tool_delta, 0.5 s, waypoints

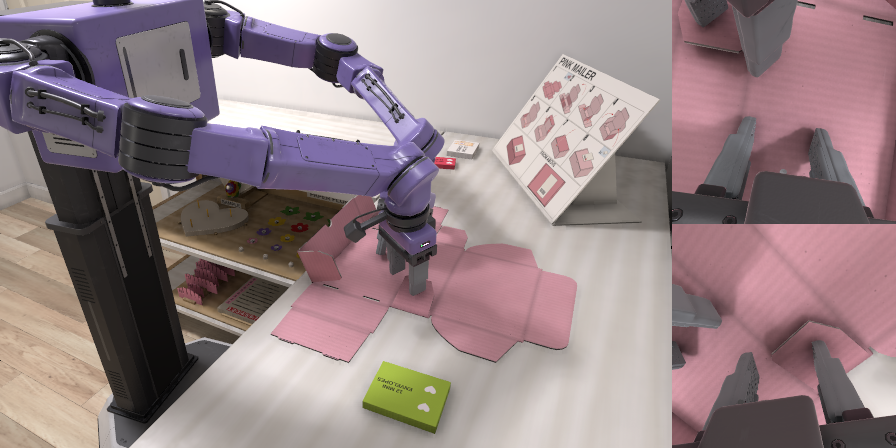R 110 504 689, 7 99 15, 47 10 -88, 50. L 102 516 783, -21 88 -42, -89 0 46, 49. Base. Camera 1336, -1 50 87, 100 3 0

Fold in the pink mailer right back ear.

R468455495501500478499 L496501482500499500501 B500500500
